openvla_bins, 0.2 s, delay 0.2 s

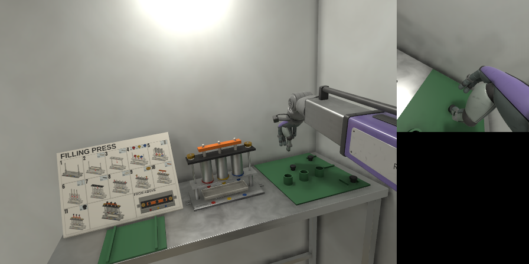R 365 55 916, 13 95 29, -2 -29 96, 41, tips 15 18 122, 24 74 123, 7 74 123, -8 31 78, -18 33 70. Base. Camera 1366, -14 -95 -29

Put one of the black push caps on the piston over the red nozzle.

135 145 135 127 129 129 106 128 125 129 128 130 128 128 130 129 128 129 129 128 128 129 128 128 128
